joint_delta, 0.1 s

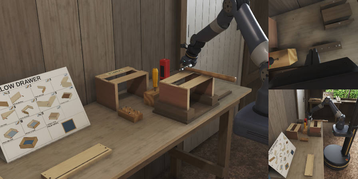R joints 18 51 74 17 33 -34, 652 -160 105, 42 3 -91, 6 -100 0, 2. Torso joints 512. Base. Camera -401 1343 714, 65 -67 -36, -73 -68 -3

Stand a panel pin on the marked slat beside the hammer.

R510458507526564397498
